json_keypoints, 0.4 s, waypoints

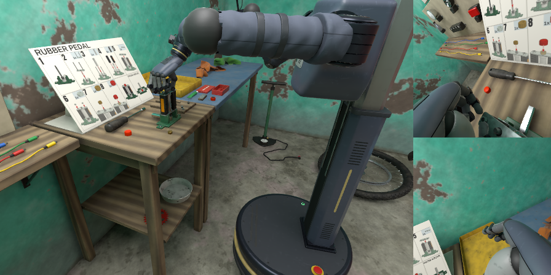R 512 -287 1089, 65 50 -57, 64 -76 7, 96, tips 15 -12 123, 21 106 124, 4 106 125, -13 107 122, -28 104 102. L 575 104 919, 1 0 -100, -69 -72 0, 5, tips 17 -32 107, 18 -62 108, 6 -43 74, -10 -40 64, -21 -39 58. Base. Camera 271 870 1190, 16 -86 -48, -98 -20 3
{"right": {"points": [433.1, -346.2, 1157.5, 474.4, -242.2, 1085.0, 548.8, -330.8, 1093.2], "thumb": [14.9, -12.0, 123.1], "index": [21.1, 105.7, 124.2], "middle": [3.9, 106.3, 125.3], "ring": [-12.5, 106.7, 121.6], "little": [-28.2, 104.4, 102.2]}, "left": {"points": [573.9, 104.4, 1038.8, 566.0, 95.0, 918.8, 583.6, 113.4, 918.9], "thumb": [17.3, -32.0, 106.7], "index": [17.9, -61.6, 107.7], "middle": [6.4, -43.2, 73.8], "ring": [-9.9, -40.4, 63.8], "little": [-21.0, -38.6, 58.1]}, "base": [0.0, 0.0, 0.000]}

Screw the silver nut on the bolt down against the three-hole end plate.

{"right": {"points": [433.1, -345.8, 1157.5, 474.4, -241.9, 1085.0, 548.8, -330.5, 1093.2]}, "left": {"points": [573.9, 104.5, 1038.9, 566.1, 95.5, 919.0, 581.7, 112.9, 918.9], "thumb": [17.3, -34.5, 106.7], "index": [17.8, -58.9, 107.6], "middle": [6.5, -43.3, 74.2], "ring": [-9.9, -40.4, 65.8], "little": [-20.9, -38.7, 58.9]}, "base": [0.2, 0.0, 0.000]}
